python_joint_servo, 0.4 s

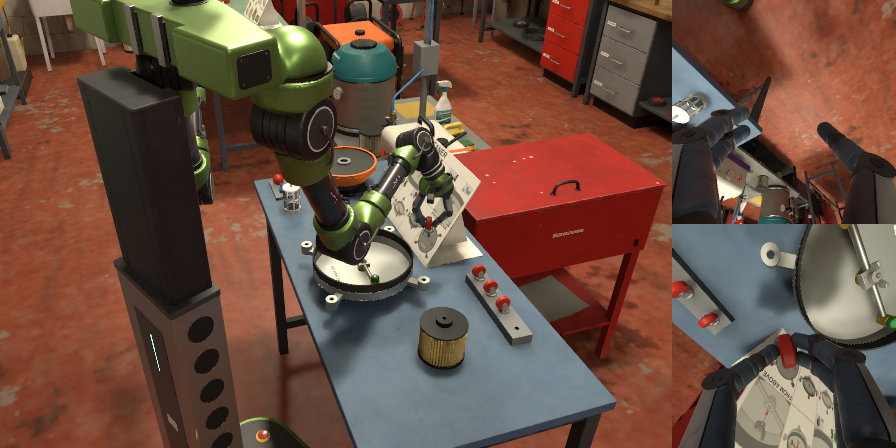R joints -13 19 95 -34 -98 -120, 586 -153 189, -4 5 -100, -55 83 7, 13, tips 0 -14 144, 12 15 146, -12 17 146. L joints 54 9 123 -32 -100 -131, 300 609 270, 13 8 -99, -42 91 2, 74, tips 0 46 146, 12 -45 147, -12 -45 146. Torso joints 776. Base. Camera -536 -1009 1099, 56 62 -55, 73 -68 -2
right.servo_j([-0.235, 0.330, 1.652, -0.593, -1.708, -2.090])
right.gripper.move(0.013)
right.move_thumb(0.000, -0.014, 0.144)
right.move_index(0.012, 0.015, 0.146)
right.move_middle(-0.012, 0.017, 0.146)
left.servo_j([0.949, 0.149, 2.144, -0.551, -1.743, -2.285])
left.gripper.move(0.074)
left.move_thumb(0.000, 0.046, 0.146)
left.move_index(0.012, -0.045, 0.147)
left.move_middle(-0.012, -0.045, 0.146)
torso.move(0.776)
base.move(0.000, 0.000, 0.000)

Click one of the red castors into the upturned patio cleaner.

right.servo_j([-0.423, 0.401, 1.503, -0.510, -1.545, -2.206])
right.gripper.move(0.000)
right.move_thumb(0.000, 0.001, 0.138)
right.move_index(0.012, 0.002, 0.141)
right.move_middle(-0.012, 0.006, 0.141)
left.servo_j([0.949, 0.149, 2.145, -0.551, -1.744, -2.285])
left.gripper.move(0.075)
left.move_thumb(0.000, 0.046, 0.145)
left.move_index(0.012, -0.046, 0.147)
